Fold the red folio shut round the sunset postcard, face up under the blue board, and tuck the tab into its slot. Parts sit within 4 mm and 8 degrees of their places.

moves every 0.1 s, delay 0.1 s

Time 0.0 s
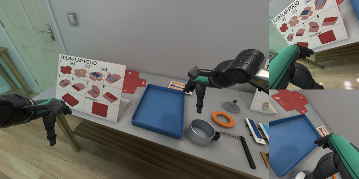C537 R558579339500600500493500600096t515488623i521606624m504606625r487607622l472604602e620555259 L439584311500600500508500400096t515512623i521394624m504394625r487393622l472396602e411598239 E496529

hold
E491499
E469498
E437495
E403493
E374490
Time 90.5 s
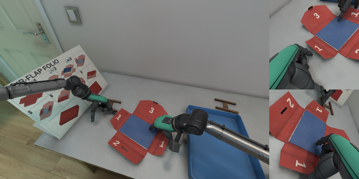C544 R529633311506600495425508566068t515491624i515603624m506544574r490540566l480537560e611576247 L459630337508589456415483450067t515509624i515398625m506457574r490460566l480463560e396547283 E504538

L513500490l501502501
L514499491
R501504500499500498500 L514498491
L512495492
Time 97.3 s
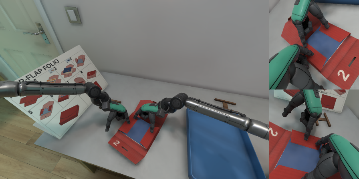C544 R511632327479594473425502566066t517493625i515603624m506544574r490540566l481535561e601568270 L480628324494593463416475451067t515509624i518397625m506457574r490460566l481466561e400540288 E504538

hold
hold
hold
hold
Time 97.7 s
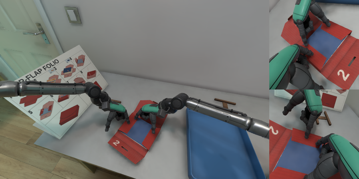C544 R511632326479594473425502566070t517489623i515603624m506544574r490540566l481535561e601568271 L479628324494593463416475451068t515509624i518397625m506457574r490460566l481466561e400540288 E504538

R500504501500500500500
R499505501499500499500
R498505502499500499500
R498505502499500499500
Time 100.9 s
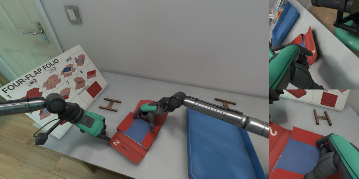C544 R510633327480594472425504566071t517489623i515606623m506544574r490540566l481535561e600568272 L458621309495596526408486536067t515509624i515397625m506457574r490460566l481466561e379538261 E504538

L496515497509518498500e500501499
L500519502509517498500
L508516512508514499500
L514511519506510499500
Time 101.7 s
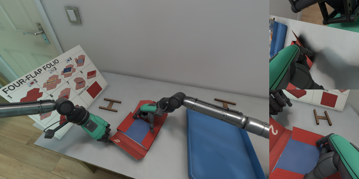C544 R510633327480594472425504566071t517489623i515606623m506544574r490540566l481535561e600568272 L463629316510590542424479562067t515509624i515397625m506457574r490460566l481466561e383541268 E504538

L512486519498496498500e509495514
L512490520495493496500
L511498520492491494500
L510505520491491492500
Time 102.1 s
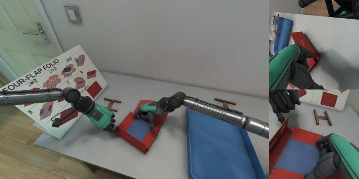C544 R510633327480594472425504566071t516489623i515606623m506544574r490540566l481535561e600568272 L468623324511591540421483559068t515509624i516397625m506457574r490460566l481466561e387539274 E504538

L507512515491491491500
L505515511492492491500
L502516506494495492500
L500513503496498494500
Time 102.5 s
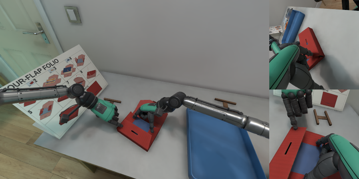C544 R510633327480594472425504566071t517489624i515606623m506544574r490540566l481535561e600568272 L471627329518594530414500551068t515509624i515397625m506457574r490460566l481466561e390544278 E504538

L499508501
L499504500500500499500
hold
L500501500
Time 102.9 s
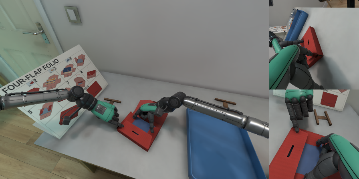C544 R510633327480594472425504566071t517489624i515606623m506544574r490540566l481535561e600568272 L472630330523594526413507549068t515509624i515396624m506457574r490460566l481466561e391548278 E504538

R502501500
R506489506499501497500 L500502500
R513476515500501494500 L500504500
R521472528501501490500
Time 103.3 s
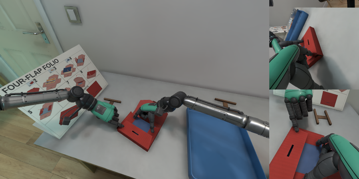C544 R511631328482594471426506567070t517490624i515605624m506544574r490540566l481535561e600567272 L472630330523594527413508549068t515509624i514396624m506457574r490460566l481466561e391548277 E504538

R528478536500501487500
R531483541500501486500
R532486542500501486500e486481519 L500502500
R532492540500501485500
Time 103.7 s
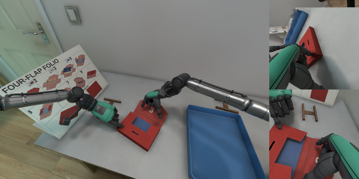C544 R522622341496596472428517568069t517490624i514604624m506544574r490540566l481535561e598560278 L472631330523593527413508549068t515509624i514396624m506457574r490460566l481466561e391548277 E504538

R530501536500501485500
R518519520498500489500
R505531502495498495500
R492524485492494501500
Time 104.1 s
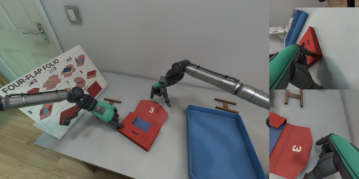C544 R533622355514595471434531568069t517490624i514604624m506544574r490540566l481535561e590556285 L472631330524593527413508549068t515509624i514396624m506457574r490460566l481466561e391548277 E504538

R486506477491490506500
R483491474491490508500
R484485474492492507500
R485478477495496504500e509493498
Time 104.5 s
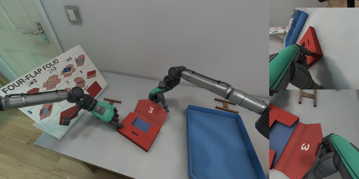C544 R529627347512591461425534557069t516490624i514604624m506544574r490540566l481535561e587560285 L472631330524594526413508549068t515509624i514396624m506457574r490460566l481466561e391548277 E504538

R485478476
R482480474501501499500 L500502500
R481485471503502498500
R479490469503504497500
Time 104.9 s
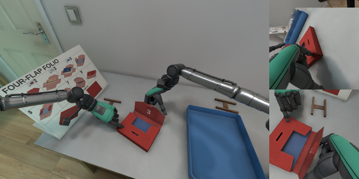C544 R522619337511590458422534553069t516490624i514604624m506544574r490540566l481535561e592557283 L472631330524594526413508549068t515509624i514396624m506457574r490460566l481466561e391548277 E504538

R478497468503505497500
R479503470503506497500
R481508472503505498500
R485511477502505498500
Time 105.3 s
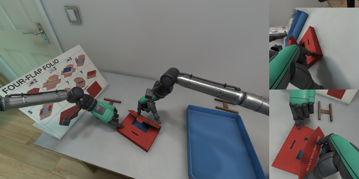C544 R514617324512592462428534560069t516490624i514604624m506544574r490540566l481535561e595557281 L471631330524593526413508549068t515509624i514396624m506457574r490460566l481466561e391548277 E504538

R489512483501504499500e499503500
R494508491501502499500 L499500499
R498503497 L498499498
L498499498
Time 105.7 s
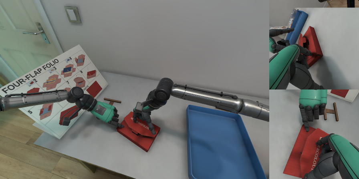C544 R509621317512593464432534565069t516490624i514604624m506544574r490540566l481535561e595558281 L471631329524593526413508549068t515509624i514396624m506457574r490460566l481466561e391548277 E504538

hold
L500500499
hold
hold
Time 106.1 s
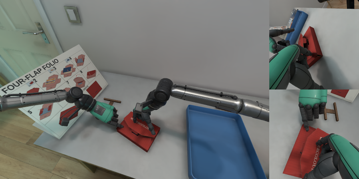C544 R509621317512593465432534565069t516490624i514604624m506544574r490540566l481535561e595558281 L471630329523594527413507549068t515509624i514396624m506457574r490460566l481466561e390548277 E504538

L499501499
hold
hold
hold
R499504499
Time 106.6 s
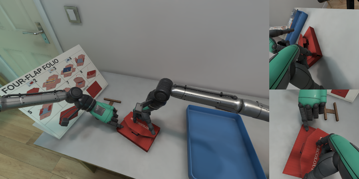C544 R509621317512593465432534565069t516490624i514604624m506544574r490540566l481535561e595558281 L471630329523594527413507549068t515509624i514396624m506457574r490460566l481466561e390548276 E504538

R499508498
R499509498 L500500499
R499507499 L500499500
R499507499
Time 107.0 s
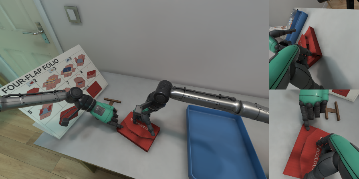C544 R509623317512593465432534565069t516490624i514604624m506544574r490540566l481535561e595559280 L471630328523594527413507549068t515509624i514396624m506457574r490460566l481466561e390548276 E504538

R500508499
R500508498
R500508497
R499505498
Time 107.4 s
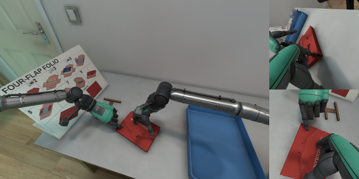C544 R509624317511593466432533566069t516490624i513604624m506544574r490540566l481535561e595560280 L471630329523594527413507549068t515509624i515397625m506457574r490460566l481466561e390548277 E504538

hold
hold
L499501499
L499502499
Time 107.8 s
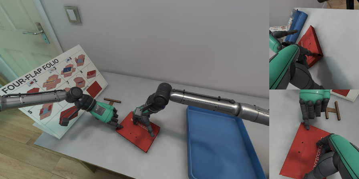C544 R508625317511593466432532566069t516490624i512604624m506544574r490540566l481535561e595560280 L471630329523594527413507549068t515509624i515397625m506457574r490460566l481466561e390548277 E504538

R500500499
R500498499
R500497500
hold
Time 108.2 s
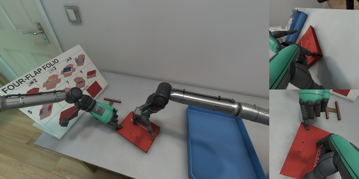C544 R509624316512593465432533565069t516490624i514604624m506544574r490540566l481535561e595560280 L471630328523594527413507549068t515509624i514397624m506457574r490460566l481466561e390548276 E504538

hold
hold
hold
hold
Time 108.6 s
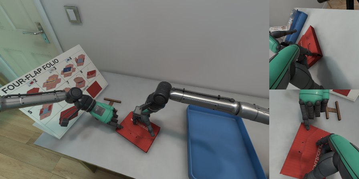C544 R509624316512593465432534565069t516490624i514604624m506544574r490540566l481535561e595559280 L471630328523594527413507549068t515509624i514397624m506457574r490460566l481466561e390548276 E504538

R501499501 L499501499
R501497501
L499501499
hold
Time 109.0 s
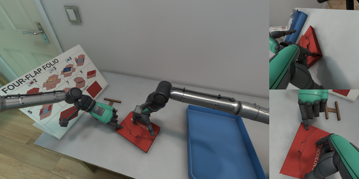C544 R509623317512593464432534565069t516490624i514604624m506544574r490540566l481535561e595559280 L470630328523594527413507549068t515509624i514396624m506457574r490460566l481466561e389548276 E504538

hold
hold
hold
R501502500
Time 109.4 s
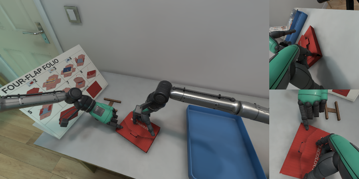C544 R509623317512593464432534565069t516490624i515604624m506544574r490540566l481535561e595559280 L470630328523594527413507549068t515509624i514396624m506457574r490460566l481466561e389548276 E504538

R501504501
hold
hold
hold
